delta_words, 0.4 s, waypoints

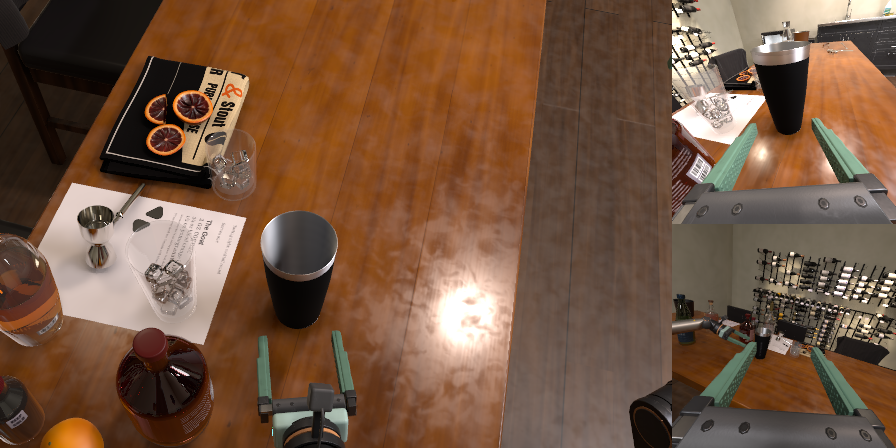R 447 594 605, -99 7 -7, -8 -10 99, 80. L 0 835 384, -11 33 94, 99 1 11, 80. Camera 921, 4 83 56, 100 -5 0

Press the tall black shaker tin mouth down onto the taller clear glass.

L right 1 down 42 away 46 tipaway 0
